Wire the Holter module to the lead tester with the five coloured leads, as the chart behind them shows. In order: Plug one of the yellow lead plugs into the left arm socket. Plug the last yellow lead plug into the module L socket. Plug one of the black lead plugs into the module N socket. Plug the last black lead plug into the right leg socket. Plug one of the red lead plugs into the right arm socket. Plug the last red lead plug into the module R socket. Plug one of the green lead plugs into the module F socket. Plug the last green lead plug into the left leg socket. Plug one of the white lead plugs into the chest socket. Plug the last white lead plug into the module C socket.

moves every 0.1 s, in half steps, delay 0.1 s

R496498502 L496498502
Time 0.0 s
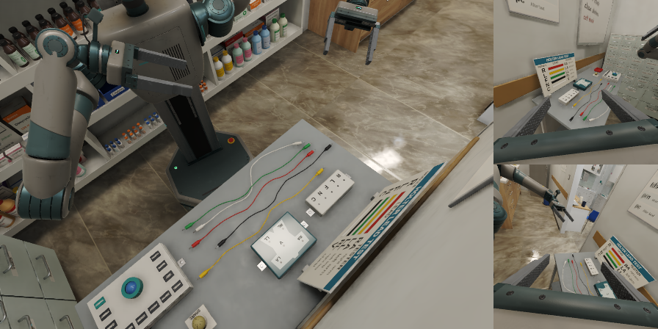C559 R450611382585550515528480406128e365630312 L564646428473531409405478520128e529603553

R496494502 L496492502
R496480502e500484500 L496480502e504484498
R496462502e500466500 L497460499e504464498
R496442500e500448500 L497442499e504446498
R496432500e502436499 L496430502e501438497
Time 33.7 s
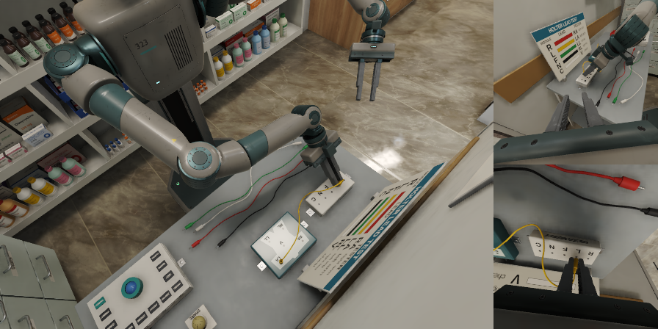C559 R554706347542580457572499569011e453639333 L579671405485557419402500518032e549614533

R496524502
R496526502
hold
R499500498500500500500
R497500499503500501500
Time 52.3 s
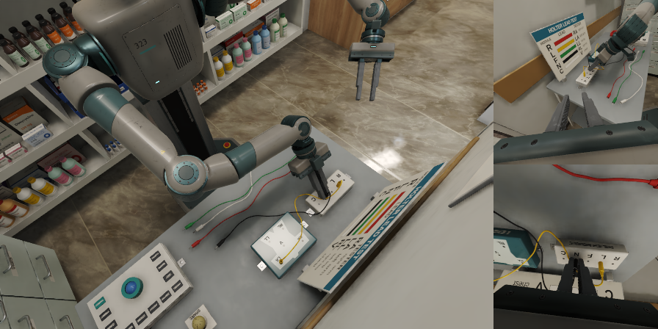C559 R542709337536581454579500561011e446642325 L579671405486557419402501518032e549614532

hold
R497506499
R497494499
R497492499
hold
R496492500
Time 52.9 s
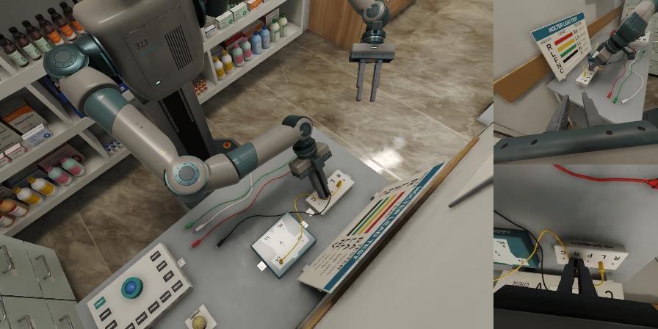C559 R542708337535582455579500561011e446641325 L580672405485557419402500518032e549614532

hold
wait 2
R496496500
R496502500
R496506500
R496512500
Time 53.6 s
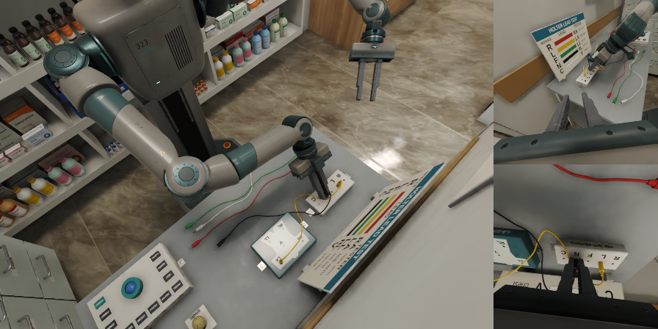C559 R542708337535582455579500562011e445641325 L579671405485557419402500518032e549613533

hold
hold
R497506499
R497502499
hold
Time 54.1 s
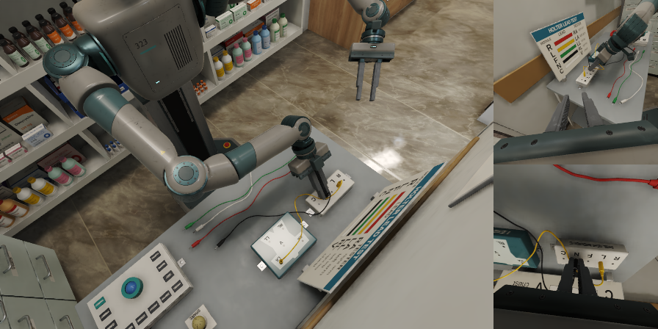C559 R542709337536582454579500562011e446641325 L579671405485557419402500518032e549614532

hold
hold
hold
R496502500500500500510
hold
hold
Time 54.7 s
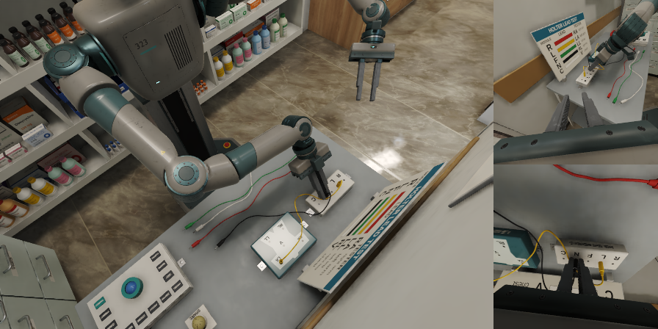C559 R542709337535582455579500561021e446641325 L579671405485557419402500518032e549614533

hold
hold
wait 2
R496490505
R491480509
R483462520
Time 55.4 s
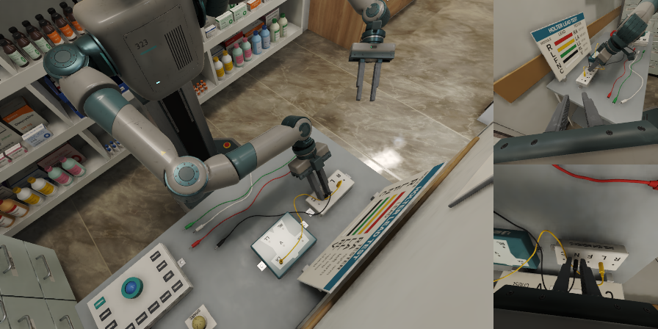C559 R542709338535582455579500562021e446641325 L579671405485557419402500518032e549613533

R474446529
R464432534504502498500 L495498498
R452424529508506498505e489478479 L488496495
R438426511515516495500 L472494481500504500500
R424432492524524490506 L450492463500508500500
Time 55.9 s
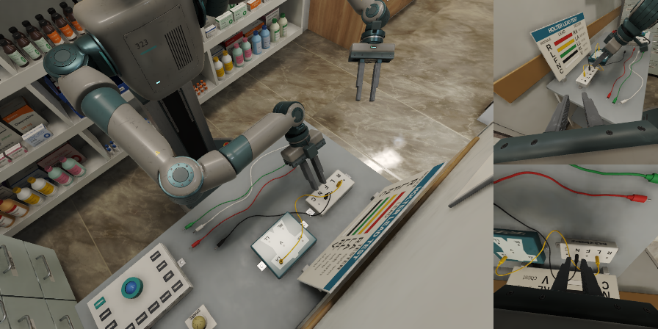C559 R536697343535583456580498560026e444637322 L579671405485557419402500518032e549614533

R409442468535536485500 L420488440500512500500
R398452449544542480503 L397484420502516499500
R390460439549546477500 L380482409502520499500
R388466434549548477500e358538429 L371482402500522500500
R389472431551550476500 L369490401500522500500
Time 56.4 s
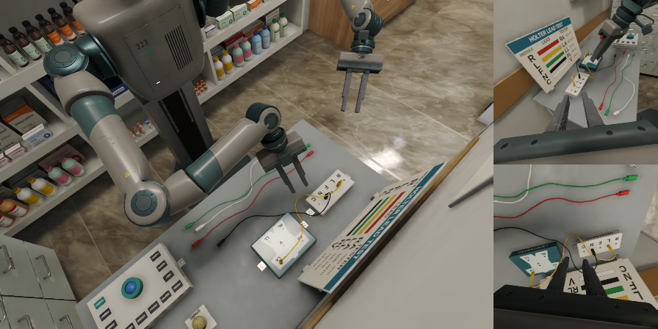C559 R517686335536588470590475535033e427638308 L562669391477558422404500528032e553617526

R391478432552550478500 L369498401500520500500
R390482430552550478500 L370514403500520500500e537530396
R390482430551550476500 L370526403500520500500e533536384
R390482430549550477500 L371536404499520498500e529538375
R391482432549548477500 L368542403499522498500
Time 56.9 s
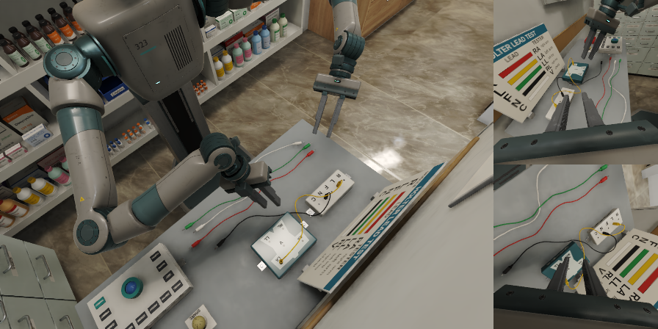C559 R496682321543590489589456490033e396646296 L536671370466558426409500541032e560623507

R393482431549548477500 L371546404500520500500
R393482431551548476500 L371548404502520499500
R394480428551548476500 L371548406502520499500
R394478428551548476500 L371548406502520499500e490550352
R394478428551550476500 L371548406500520500500e481548353
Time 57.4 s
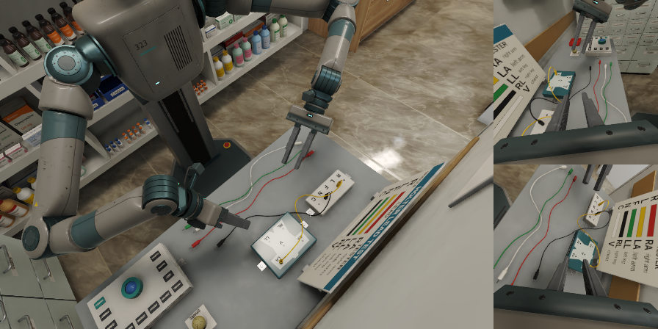C559 R475679306555583503571455445033e360649295 L511681350456559432416500554032e564633480

R394478428551550476500 L373546405500520500500
R396478427549550477500 L374548407500520500500
R396476427548548476500 L374548407499520498500
R395476426548548476500 L375548409499520498500
R398476426548548476500 L380548410499518498500e437540364
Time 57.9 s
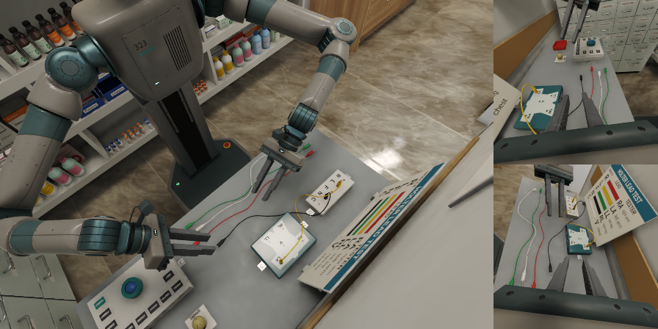C559 R454675291570571509539472412033e328644302 L485692330447559440425500566032e558643451

R404478430545544477500 L391550418500516500500e436536378
R417480439540540482500 L407554428500512500500
R436484454531530486500 L429556444500508500500
R458488470521522489500 L450554458
R477492485 L469542473
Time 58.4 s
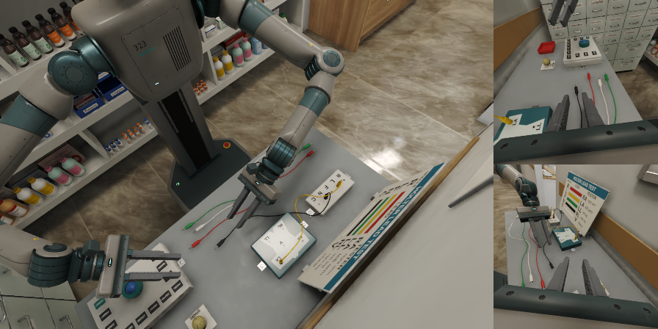C559 R436671278581558507511496401033e306631311 L466703314441559446432500573032e546651427

L481530485
R496496500 L490516494
hold
hold
hold
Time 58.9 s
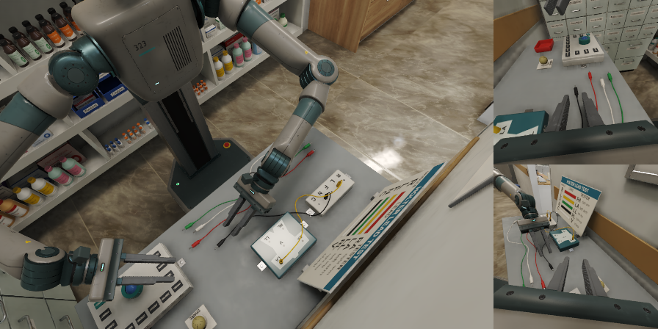C559 R434671276582556505507499400033e303628312 L462708311441559445432500573032e541655423

hold
hold
R503498505 L502498504
L503498505
hold
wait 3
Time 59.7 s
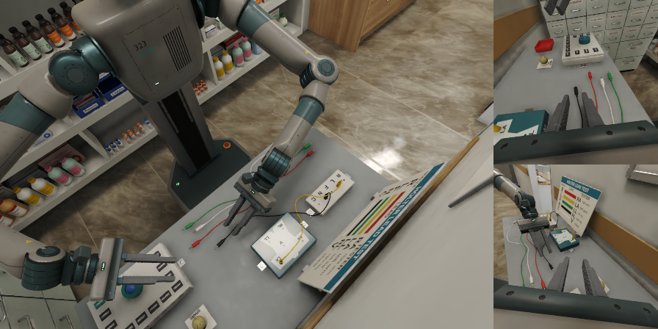C559 R435671276582556505507499400033e303628312 L463708311441559445432500573032e541655423

L491504496500498500497
L479510486500496500500
L465522475500494500494
L456528466500494500500
L456534466
L464532469
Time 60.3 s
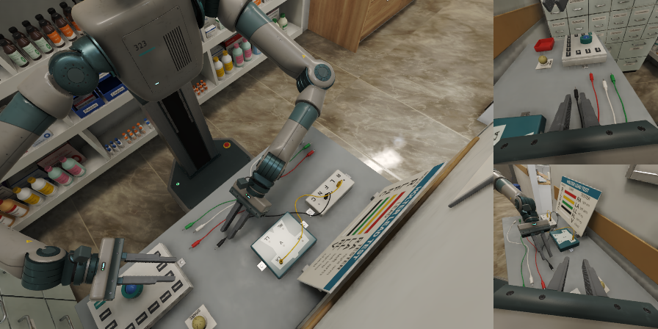C559 R435671276582556505507499400033e303628312 L458711308442559444430500572022e538657419

L476526479
L486518489497498499500
L494510496
hold
hold
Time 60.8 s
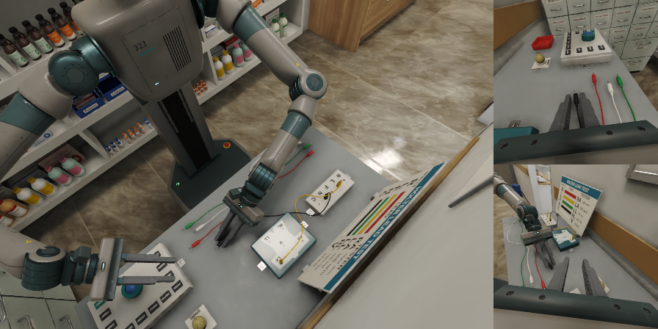C559 R435671276582556505507499400033e304628312 L453717303443559443429500571022e532661415

hold
L499500503500500500478
hold
hold
hold
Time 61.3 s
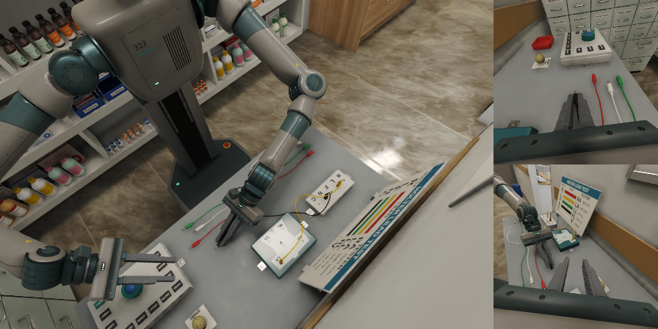C559 R435671276582556505507499400033e304628312 L453717303443559443429500571011e532661415

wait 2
L502490504500502496500
L505476506498506492500
L508452512497512486500
R500496504 L513432516497518477500
L521422519495526469500
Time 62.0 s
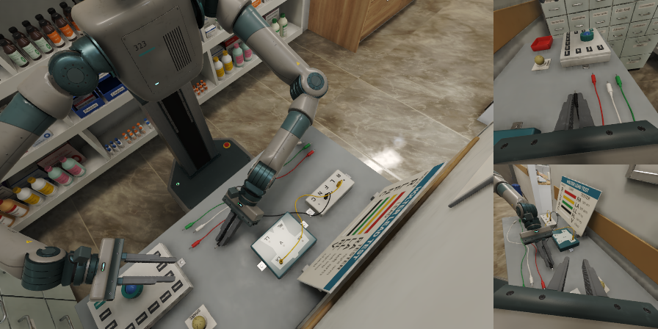C559 R435671276582556505507499400033e304628312 L454714303444561444431503572011e533659414

L529426521494532462500e528400468
L538442521495538455500
L547460521494542449500
L553474520492544445500
L556482518492546444500
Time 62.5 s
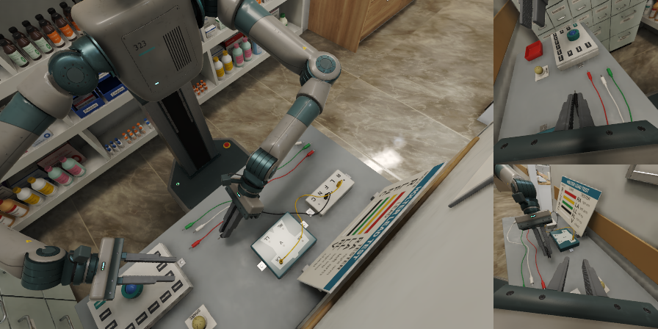C559 R435671276582556505507499400033e303628312 L460701307451573453452522585011e539640409

L558486517491546442500
L560486517492546441500
L560486517492546441500
L562484516492546441500
L562484516491546442500
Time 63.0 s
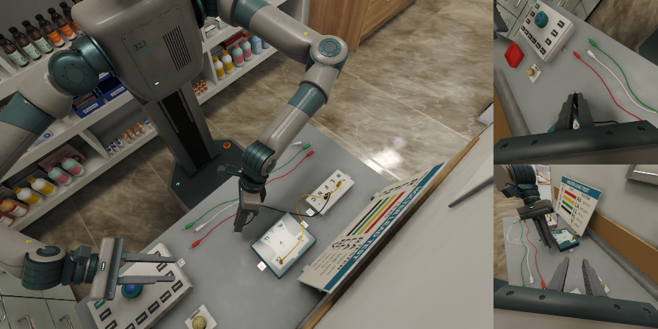C559 R435671276582556505507499400033e303628312 L471698310470587462494538592011e540624405

L562482516491546442500
L563480513491546442500
L561480514492546441500
L562480511492546441500
L560480512492546441500
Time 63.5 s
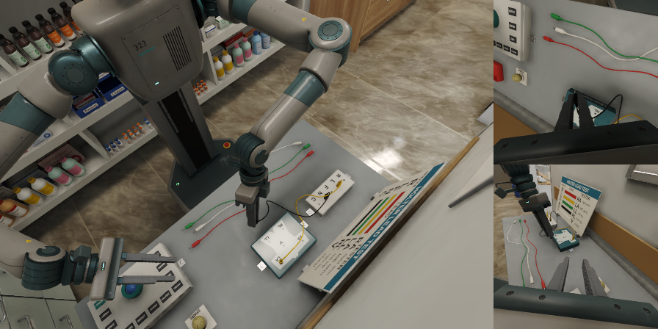C559 R435671276582556505507499400033e303628312 L484695313495592462539537584011e540611402

L562478511491544442500
L560478512492544444500
L559480510492544444500e490454494
L556488508493542447500e490462494
L548506502493536456500e493480495
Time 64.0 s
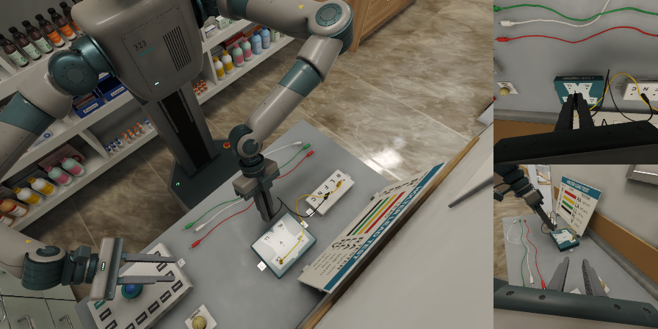C559 R435671276582556505507499400033e303628312 L496692315518587455575517564011e539600402

L541528497496526466500
L530546494496516479500
L521556492
L511546495
L504530498499502498500
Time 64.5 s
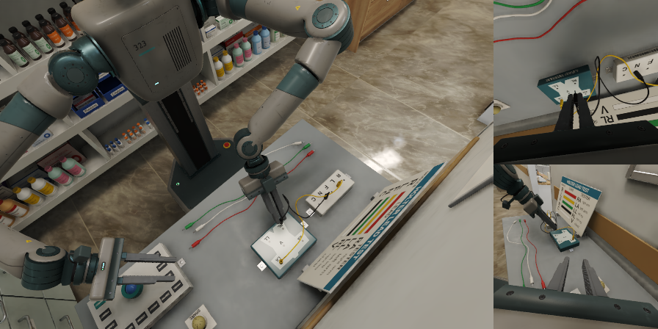C559 R435671276582556505507499400033e303628312 L504697314529581448587500549011e538600400

L503514501
hold
hold
hold
hold
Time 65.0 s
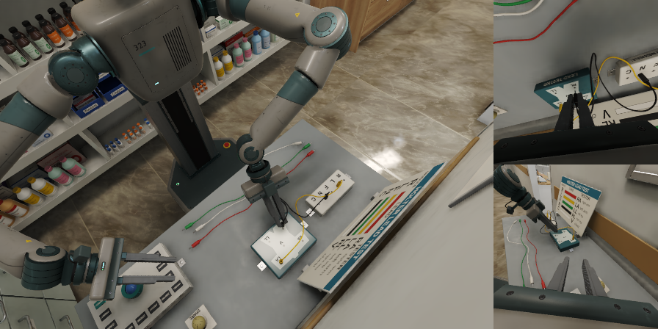C559 R435671276582556505507499400033e303628312 L505702313529580448588500548011e538604400

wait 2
L499500503
L499504503
L499510503
L499512503
L500512500
L503510496
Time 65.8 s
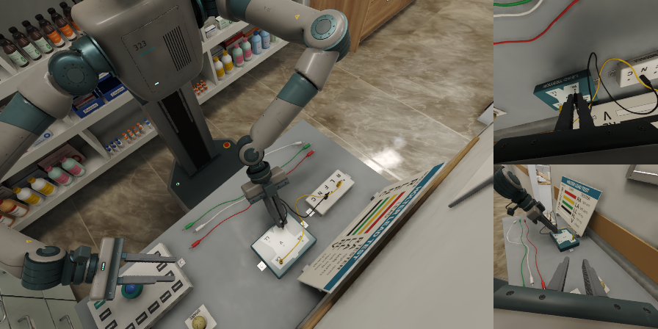C559 R435671276582556505507499400033e303628312 L505703313529580448588500548011e538605400

L503510496
L502510499
L501512502
L500514504
L500516504
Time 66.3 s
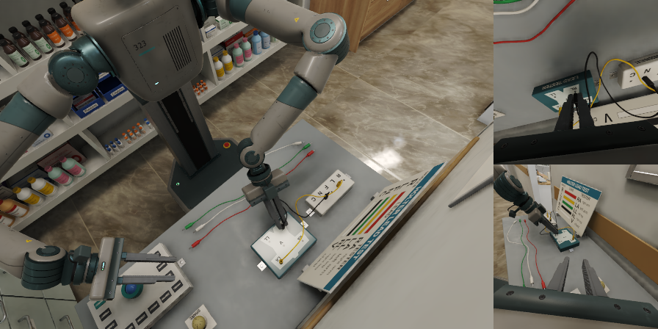C559 R435671276582556505507499400033e303628312 L505705313529580448588500548011e537607399

L500520504
L500518504
L500522504
L499526503
L499528503
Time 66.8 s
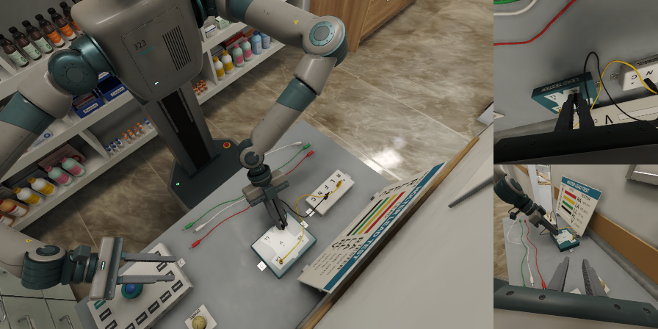C559 R434671277582556505507499400033e304628312 L505708313529579447588500548011e537609399

L500520504
hold
hold
L500508504
L500496504
L500494504
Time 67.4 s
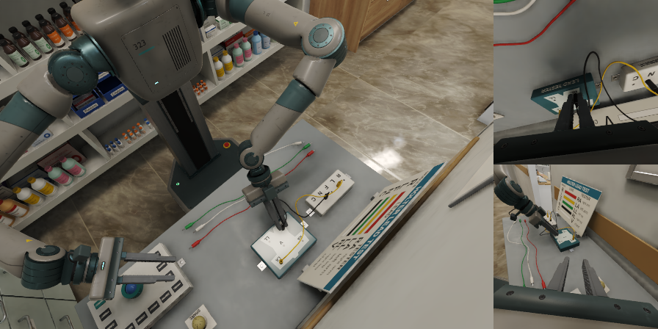C559 R435671277582556505507499400033e304629312 L505708313530579446588500548011e537610399

hold
R500496504500500500500
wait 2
L500498504
L500504504
L500508504
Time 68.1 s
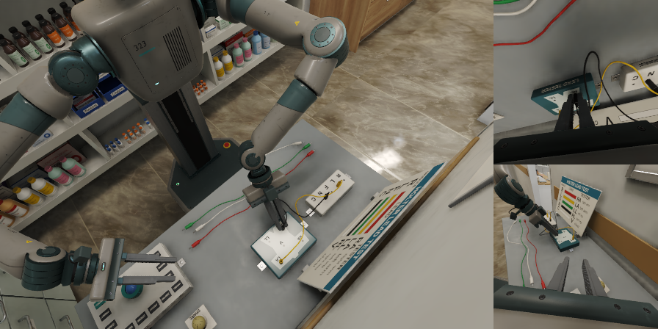C559 R435671276582556505507500400033e304628312 L505708312529580448588500548011e537609399

L500512504
hold
hold
L500508504
L500504504
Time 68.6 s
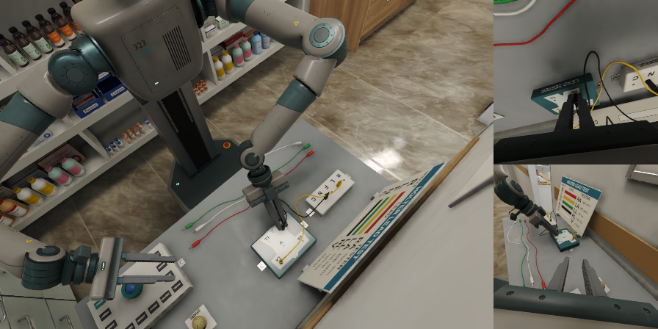C559 R435671277582556505507500400033e304628312 L505708313529579447588500548011e537610399

hold
hold
hold
hold
L500504504501500502510
hold
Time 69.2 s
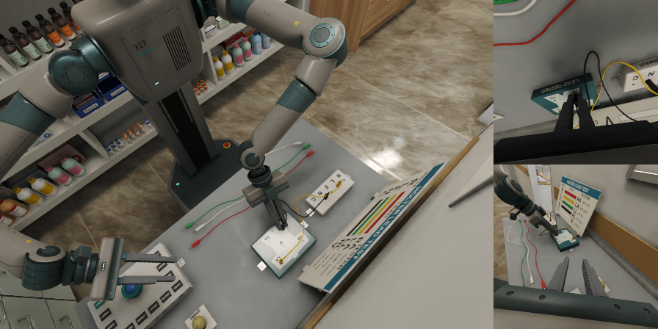C559 R435671276582556505507500400033e304628312 L505708313529580447588500548011e537610399

hold
hold
L499496503
hold
hold
hold
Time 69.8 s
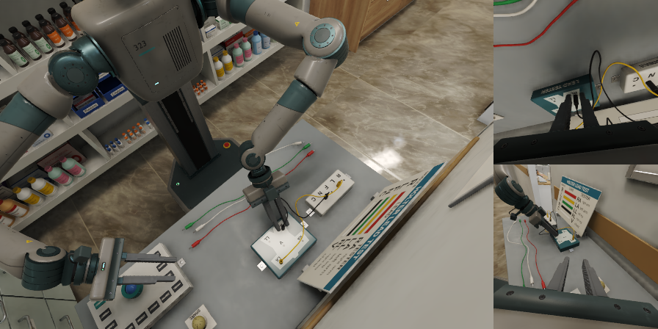C559 R435671276582556505507500400033e304628312 L505709313529580448588500548021e537610399

L497490508
L494480514
L487462527
L481444539
L472430546502496504500
L465422547503492510506
